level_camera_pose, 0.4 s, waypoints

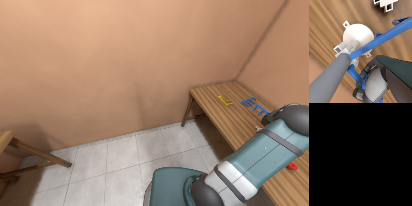R 816 577 410, 88 3 48, -8 99 9, 3, tips 17 33 107, 18 58 108, 6 45 62. Base. Head 8 46. Camera 719, 0 72 69, 100 0 0
R704644352588503548492599509003t500500500i500500500m500500500 B500500500 E500500

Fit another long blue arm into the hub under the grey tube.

R704646353588503548492599509000t503511495i502489493m500500501
